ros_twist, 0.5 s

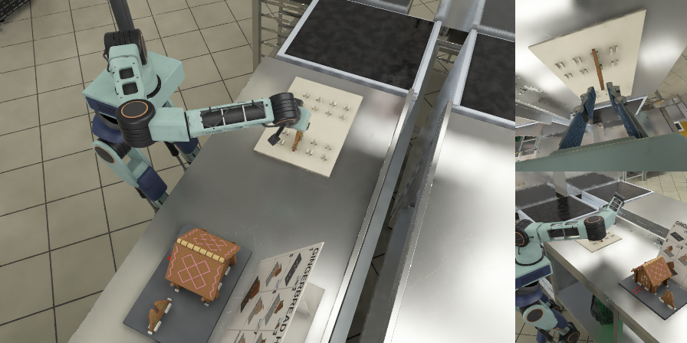R 564 90 133, -1 60 -80, -100 0 1, 28. Base. Camera 804 -742 1092, -24 52 -82, 91 42 0

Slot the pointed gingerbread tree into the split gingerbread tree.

twist: {linear: {x: -0.001, y: 0.005, z: -0.008}, angular: {x: 0.00, y: 0.00, z: 0.00}}
gripper: {position: 0.028}
cmd_vel: {linear: {x: 0.000, y: 0.000}, angular: {z: 0.000}}
